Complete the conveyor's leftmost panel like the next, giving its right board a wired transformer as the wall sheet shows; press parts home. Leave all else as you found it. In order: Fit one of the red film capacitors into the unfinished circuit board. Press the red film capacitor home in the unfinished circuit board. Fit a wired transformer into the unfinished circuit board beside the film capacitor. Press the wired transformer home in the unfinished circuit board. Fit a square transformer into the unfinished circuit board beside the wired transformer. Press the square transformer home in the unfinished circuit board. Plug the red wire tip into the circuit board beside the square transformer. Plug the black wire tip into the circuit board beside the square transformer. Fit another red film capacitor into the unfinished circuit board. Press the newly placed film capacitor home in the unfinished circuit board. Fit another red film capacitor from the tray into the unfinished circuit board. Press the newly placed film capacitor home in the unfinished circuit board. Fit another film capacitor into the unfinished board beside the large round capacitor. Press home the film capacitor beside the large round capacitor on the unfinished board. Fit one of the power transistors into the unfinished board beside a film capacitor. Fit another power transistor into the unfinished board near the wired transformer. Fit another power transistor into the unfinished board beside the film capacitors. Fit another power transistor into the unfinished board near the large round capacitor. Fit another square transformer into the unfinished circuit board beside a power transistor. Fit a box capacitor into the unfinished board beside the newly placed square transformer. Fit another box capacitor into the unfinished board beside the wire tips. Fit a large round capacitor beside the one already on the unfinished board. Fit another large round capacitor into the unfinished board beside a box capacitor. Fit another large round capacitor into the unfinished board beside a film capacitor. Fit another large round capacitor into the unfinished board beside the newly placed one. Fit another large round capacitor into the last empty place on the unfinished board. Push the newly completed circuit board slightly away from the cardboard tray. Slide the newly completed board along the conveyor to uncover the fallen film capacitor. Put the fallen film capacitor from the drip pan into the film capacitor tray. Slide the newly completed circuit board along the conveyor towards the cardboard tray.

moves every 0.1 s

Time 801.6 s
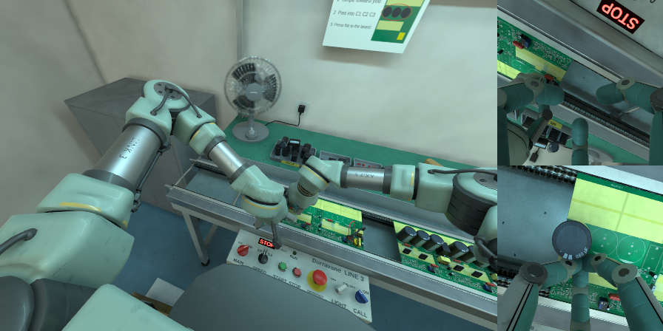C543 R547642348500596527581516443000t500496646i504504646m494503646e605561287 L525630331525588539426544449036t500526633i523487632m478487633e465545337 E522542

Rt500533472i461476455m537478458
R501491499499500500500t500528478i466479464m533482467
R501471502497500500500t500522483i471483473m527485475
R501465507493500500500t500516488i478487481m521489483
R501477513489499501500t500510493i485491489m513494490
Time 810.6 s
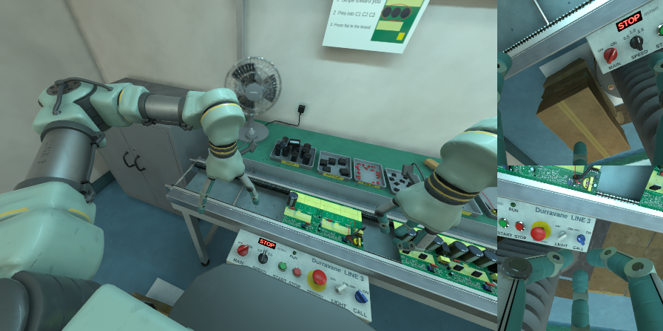C543 R586598300500600500579500438017t500483646i514508647m486508647e642530245 L489602330500600501595500469142t500582647i571459647m428459647e428542330 E522542

R504501500
hold
hold
hold
hold
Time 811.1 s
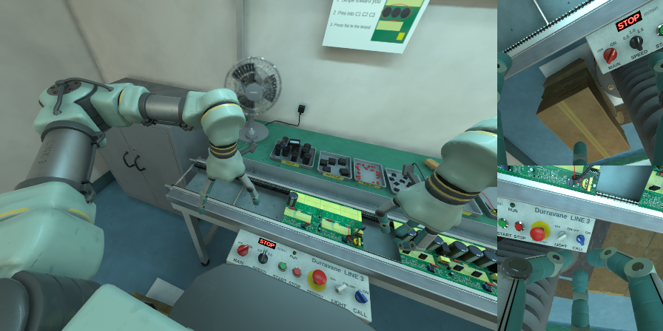C543 R587598300500600500579500438017t500483646i514508647m486508647e642530245 L489603330500600501595500469142t500582647i571459647m428459647e428542330 E522542

L502500499 B500497496
B501491485
B502483471
B503475458
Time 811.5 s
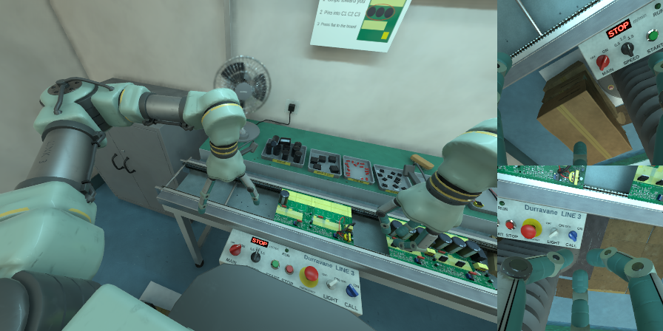C543 R588598300501600500579500438017t500483646i514508647m486508647e643530247 L490602330501600501595500469142t500582647i571459647m428459647e427542329 E522542

R507502499 B504468447
B504462437
B504458430
B504455425
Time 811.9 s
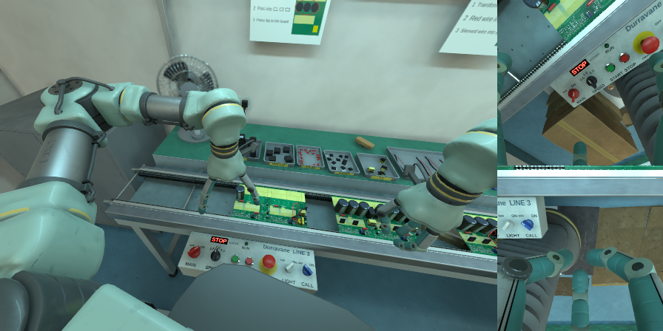C543 R587598300500600500578500438017t500483646i514508647m486508647e640530248 L489602330500600501595500469142t500582647i571459647m428459647e423542328 E522542

B504454423
B503454422
B503456425
B503459431
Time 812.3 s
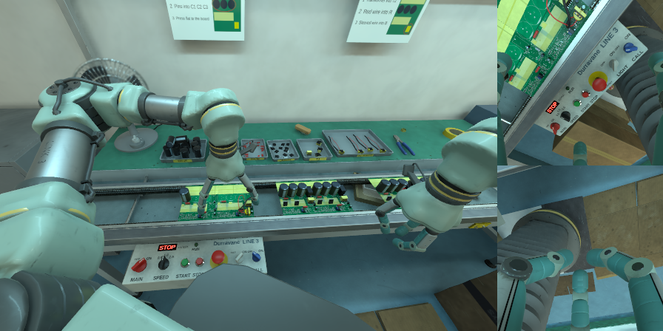C543 R586598300500600501579500438017t500483646i514508647m486508647e639530248 L489602330500600501595500469142t500582647i571459647m428459647e422542328 E522542

B504464439
B503469449
B504472455
B504481471
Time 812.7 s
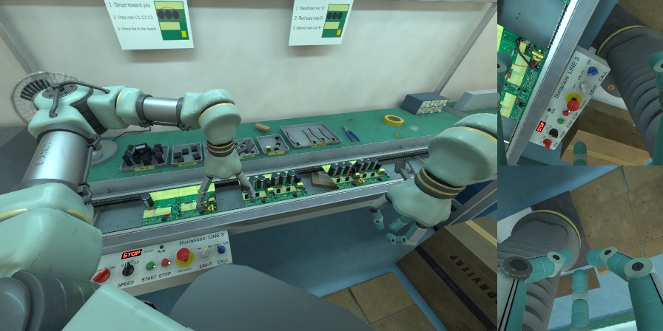C541 R583599307500600502579501438017t500483646i514508647m486508647e634531261 L486602337500600502595501469142t500582647i571459647m428459647e418545339 E522542

R498506518498500500500 B503493488
R496503511 B505501493
B513505485
B523506470
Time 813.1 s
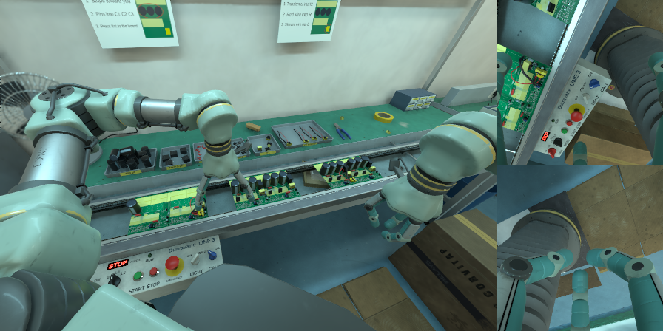C542 R583599307501600501579500438017t500483646i514508647m486508647e636531259 L485604337501600501595500470142t500582647i571459647m428459647e420546334 E522542

B534506456
B542505445
B550504438
B554504435
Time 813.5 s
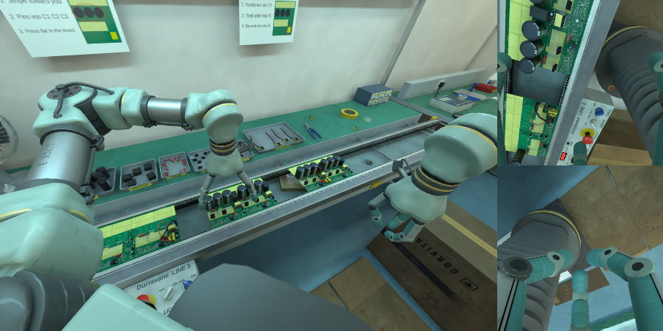C542 R585600307500600500578500438017t500483646i514508647m486508647e635532258 L487604337500600501595500469142t500582647i571459647m428459647e420545332 E522542

B554504433
B551504435
B546504441
B538503450
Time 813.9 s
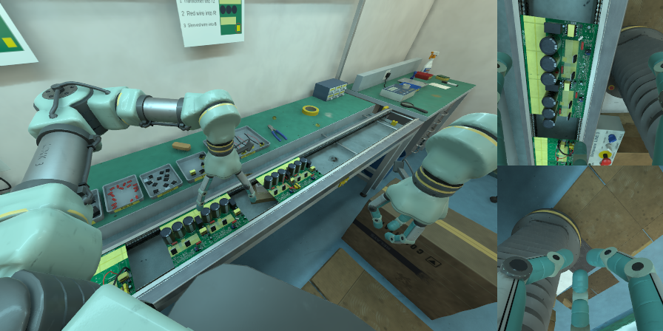C542 R584599304500600500579500438017t500483646i514508647m486508647e637530253 L487604334500600500595500469142t500582647i571459647m428459647e421544329 E522542

B528501462
B519499474
B510497489
hold
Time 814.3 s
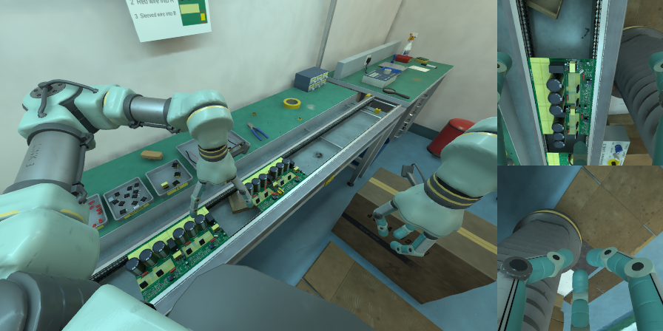C544 R580599293499600500578501438017t500483646i514508647m486508647e633528236 L481603324499600500595501470142t500582647i571459647m428459647e413542318 E522542

hold
hold
hold
hold
